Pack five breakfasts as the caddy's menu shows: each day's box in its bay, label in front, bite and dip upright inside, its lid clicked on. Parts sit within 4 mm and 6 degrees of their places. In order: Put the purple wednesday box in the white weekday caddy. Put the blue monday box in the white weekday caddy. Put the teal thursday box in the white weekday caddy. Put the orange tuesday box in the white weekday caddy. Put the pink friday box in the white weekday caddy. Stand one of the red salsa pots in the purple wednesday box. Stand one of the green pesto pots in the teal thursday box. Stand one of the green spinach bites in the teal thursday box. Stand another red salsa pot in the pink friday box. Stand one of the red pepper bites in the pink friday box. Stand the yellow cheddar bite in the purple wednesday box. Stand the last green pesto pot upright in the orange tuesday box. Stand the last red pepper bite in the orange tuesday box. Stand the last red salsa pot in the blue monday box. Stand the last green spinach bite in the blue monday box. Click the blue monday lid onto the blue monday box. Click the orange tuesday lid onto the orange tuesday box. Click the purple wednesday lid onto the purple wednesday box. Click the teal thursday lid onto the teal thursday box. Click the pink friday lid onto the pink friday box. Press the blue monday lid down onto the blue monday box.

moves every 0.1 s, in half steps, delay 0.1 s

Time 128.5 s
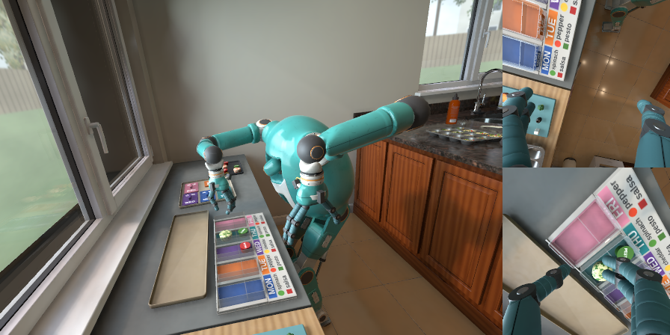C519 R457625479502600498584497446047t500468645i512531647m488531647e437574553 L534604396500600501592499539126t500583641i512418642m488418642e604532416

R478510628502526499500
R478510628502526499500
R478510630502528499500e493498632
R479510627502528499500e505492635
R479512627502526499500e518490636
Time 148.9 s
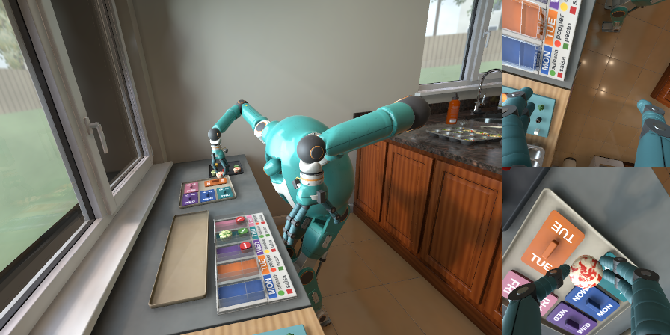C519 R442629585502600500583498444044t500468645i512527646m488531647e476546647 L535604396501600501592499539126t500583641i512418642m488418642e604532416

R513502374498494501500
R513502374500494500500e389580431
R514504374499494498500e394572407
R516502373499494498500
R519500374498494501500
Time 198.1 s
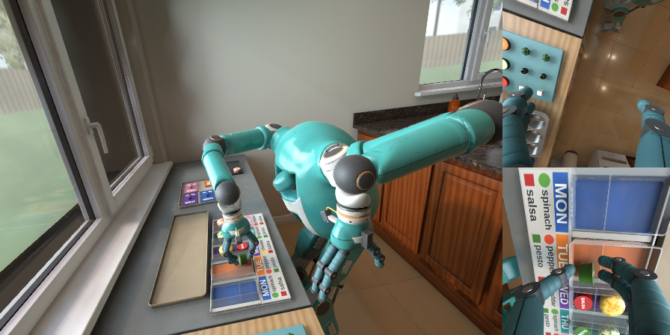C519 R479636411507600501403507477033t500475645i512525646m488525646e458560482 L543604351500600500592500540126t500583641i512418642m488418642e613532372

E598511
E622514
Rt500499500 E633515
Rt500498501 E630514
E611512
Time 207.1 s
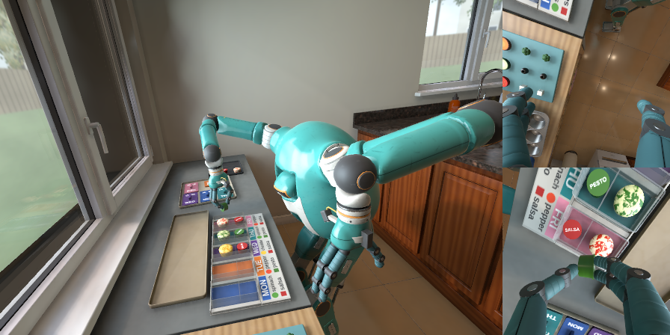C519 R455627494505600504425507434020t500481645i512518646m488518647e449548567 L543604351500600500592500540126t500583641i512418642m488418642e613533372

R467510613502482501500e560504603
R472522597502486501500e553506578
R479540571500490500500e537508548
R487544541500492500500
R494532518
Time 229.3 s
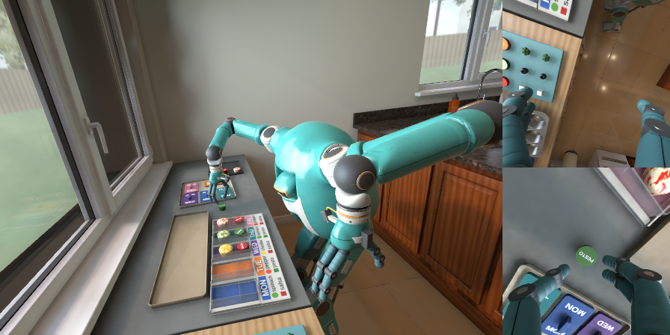C519 R448639522499600498439498421047t500467646i512532647m488531647e466561593 L544604351500600500592500540126t500583641i512418642m488418642e613533372

R501530498
R500522500501502503500
R500518500
R500510500500500500500
hold
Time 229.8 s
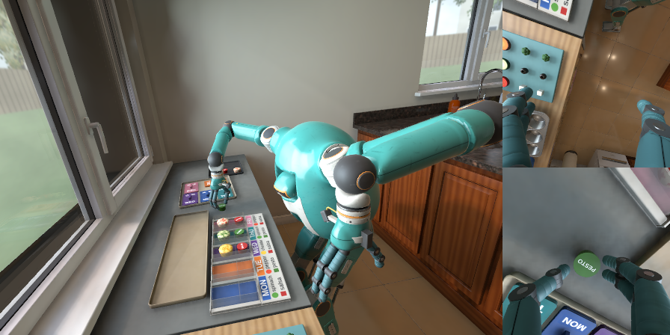C519 R448645522498600498439497421047t500467646i512532647m488531647e465564592 L543604351500600500592500540126t500583641i512418642m488418642e613533372

R500500500
Rt500505500i500495500m500495500
Rt500509500i500492500m500492500
Rt500504499i500496499m500497499
Rt500503500i500497500m500497500
Rm500495500
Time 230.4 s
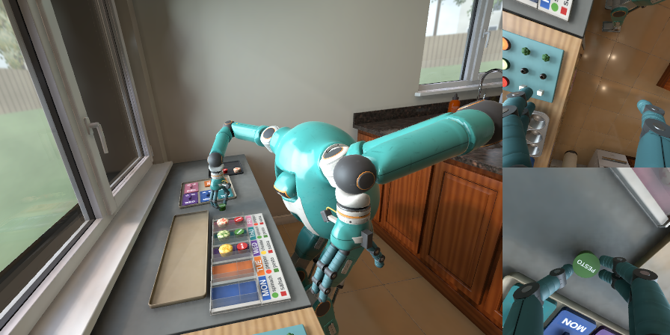C519 R448645522498600498439497421037t500473645i512527647m488526646e465564592 L543604351500600500592500540126t500583641i512418642m488418642e613533372

Rt500501500i500499500m500496500
Rm500495500
Rt500504499i500497499m500499500
Rt500506499i500495499
Rm500499499
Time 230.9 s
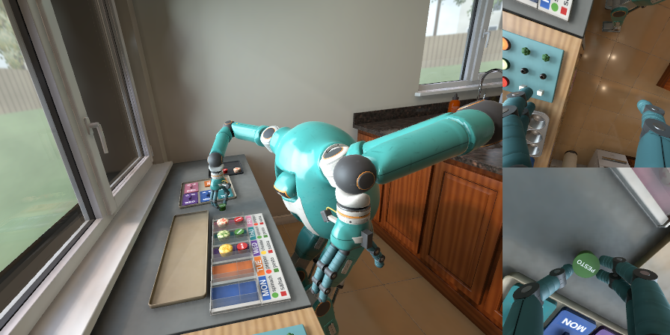C519 R448645522498600498439497421033t500474646i512526647m488522647e465564592 L543604351500600500592500540126t500583641i512418642m488418642e613533372

Ri500495499m500498499
Ri500494499m500497499
hold
R500498500
R500486500
R500470500
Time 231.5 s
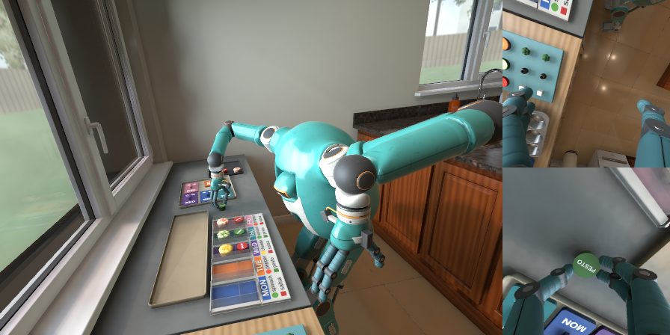C519 R448645522498600498439497421033t500474646i512526647m488522646e465564593 L543604351500600500592500540126t500583641i512418642m488418642e613533372

R500446500
R502426492501500498500
R514432457e475488476
R525452419501498498500e442512442
R530478392
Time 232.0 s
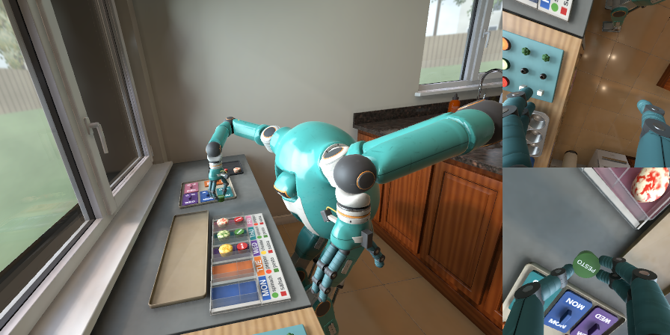C519 R450629515498600498439498421033t500474646i512526647m488522646e460560587 L544604352500600500592500540126t500583641i512418642m488418642e613532372

R534496376
R538502371
R538502371497498501500
R538504371
R539504369e471518350
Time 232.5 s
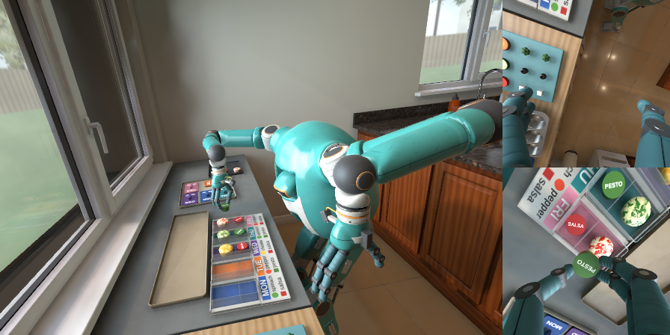C519 R459628481499600498440498420033t500474646i512526647m488522646e441572551 L543604351501600500592499540126t500583641i512418642m488418642e613532372

R539502369
R539502369498498499500
R539502369
R539504372
R539504372500498500500
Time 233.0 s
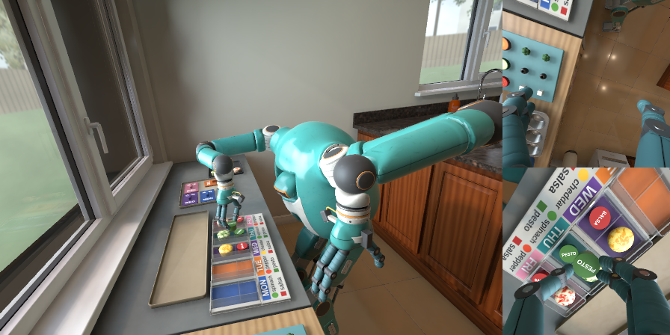C519 R470629445499600499440498420033t500474646i512526647m488522646e443575511 L543604351500600500592500540126t500583641i512418642m488418642e613533372

R538504374
R533506387
R528510407e546496423
R517512440e531498456
R509512470e516502481
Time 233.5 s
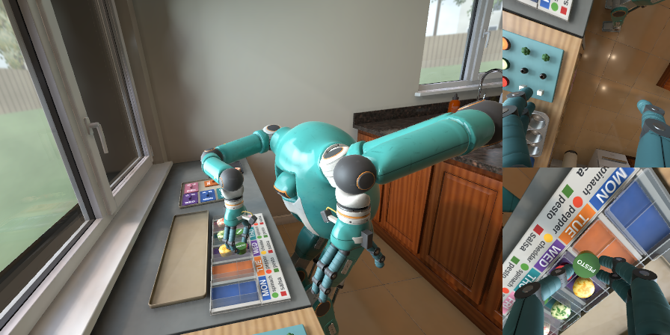C519 R478631415498600499441499419033t500474646i512526647m488522646e455574486 L544604351500600500592500540126t500583641i512418642m488418642e613532372

R503510488498498499500
R500506496498498499500
hold
hold
hold
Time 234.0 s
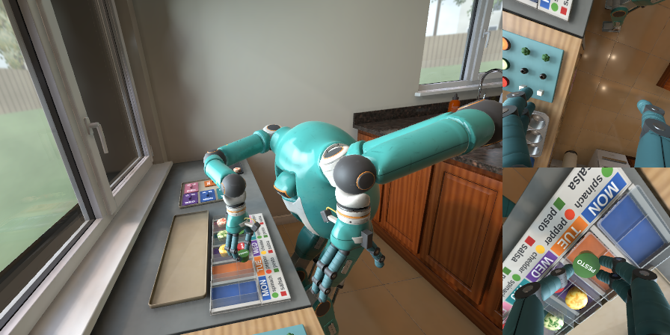C519 R479632413499600498442498419033t500474646i512526647m488522646e456575485 L543604351500600500592500540126t500583641i512418642m488418642e613532372

hold
hold
R501512498
R501524498
R501530498
R501528498
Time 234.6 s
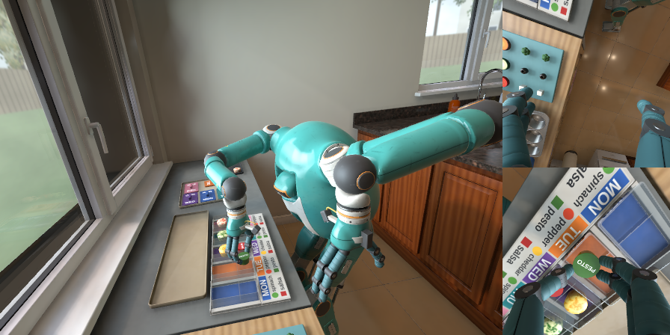C519 R479637412499600498442498419033t500474646i512526647m488522646e456577485 L543604351500600500592500540126t500583641i512418642m488418642e613532372

R501526498
R500520500
R500512500
hold
hold
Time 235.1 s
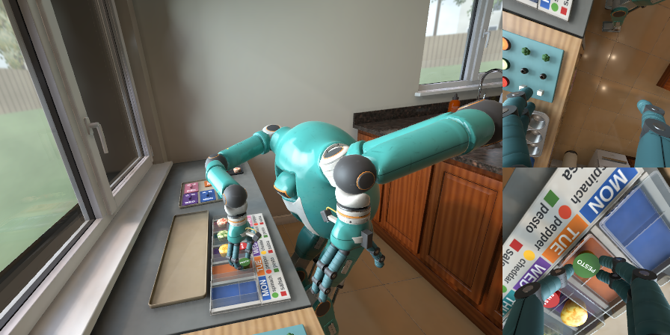C519 R479641412499600498442498419033t500474646i512526647m488522646e457580485 L543604351500600500592500540126t500583641i512418642m488418642e613532372

hold
Rt500503499i500497499m500499500
Rt500501500i500499500m500499500
Rt500498500i500502500m500502500
Rt500497500i500503500m500503500
Rt500498500i500502500
hold
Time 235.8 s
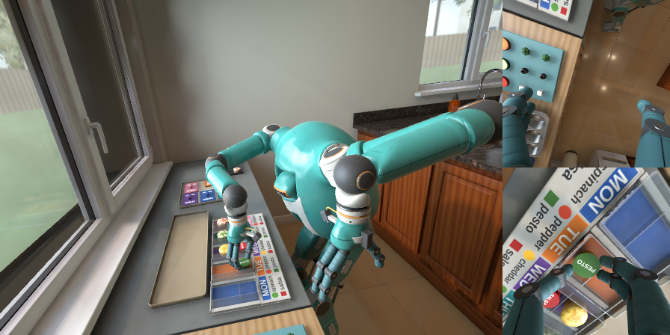C519 R479641412499600498442498419036t500472646i512528647m488524646e457580485 L543604351500600500592500540126t500583641i512418642m488418642e613532372

hold
Rt500499500i500502500
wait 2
R502488501t500499500
R502472501
R498446503i500499500m500501500
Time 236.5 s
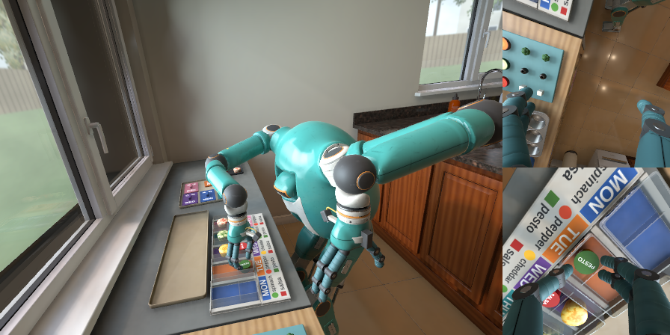C519 R479639412499600498442498419039t500471646i512529647m488525646e456579485 L543604351500600500592500540126t500583641i512418642m488418642e613532372

R495430513t500496500i500502500m500506500
R483440548t500490500i500508500m500512500
R470462585t500491500e450480575
R462486610500500500500e444492602
R460500621e447502615
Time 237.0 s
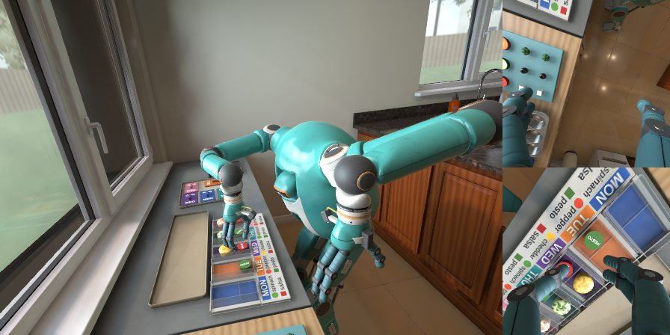C519 R475625425499600498442497419055t500463646i512535647m488535646e447572500 L544604351500600500592500540126t500583641i512418642m488418642e613532372

R460508625
R460508625502498501500
R458508624
R458510624
R458510624
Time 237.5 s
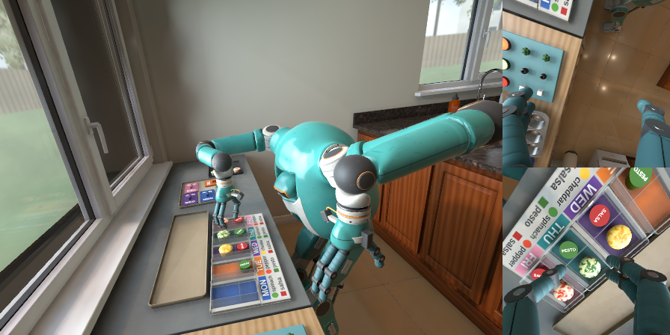C519 R464627460498600497443497418058t500462646i512537647m488537646e439574536 L543604351500600500592500540126t500583641i512418642m488418642e613533372

R458508624503498499500e517484639
R460508625e531476642
R461508624e546472637
R461508624
R463508625500498500500
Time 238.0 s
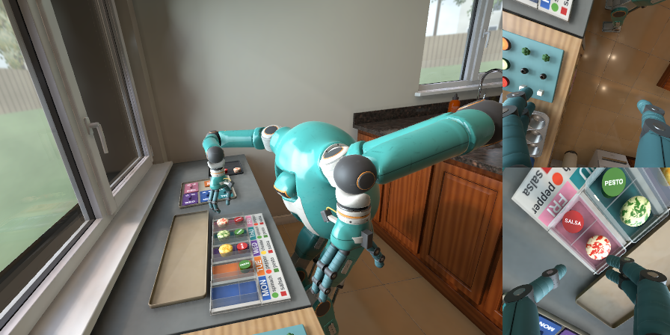C519 R453629494499600498443497418058t500462646i512537647m488537646e450568574 L543604351500600500592500540126t500583641i512418642m488418642e613532372

R469508626
R476506626
R482504627
R489504628
R496504631502498501500
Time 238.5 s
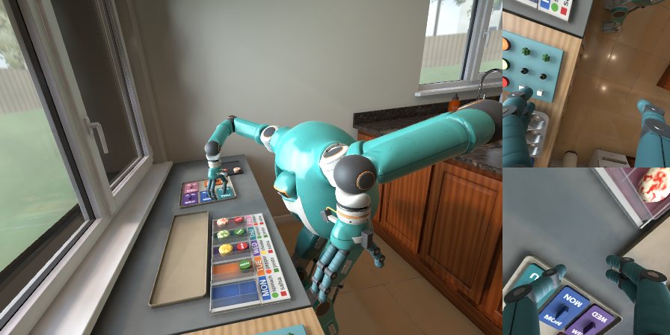C519 R446631529499600497444497417058t500462646i512537647m488537646e477551600 L543604352500600500592500540126t500583641i512418642m488418642e613532372

R504502630
R509500629e601432518
R515500628501498498500
R520500626
R522500627
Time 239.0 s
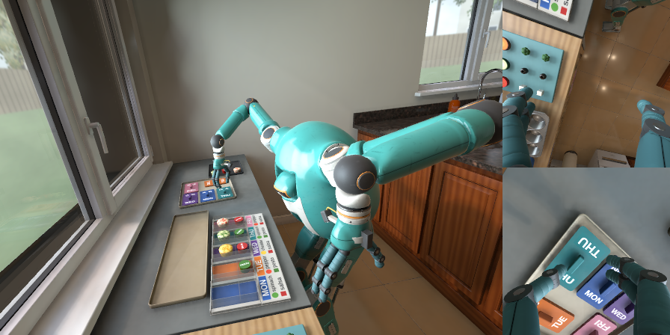C519 R449632565499600498445498416058t500462646i512537647m488537646e503533604 L544604351500600500592500540126t500583641i512418642m488418642e613532372

R522500627500498500500
R522500627
R522500627e546494502
R522500627
R523500630500498500500
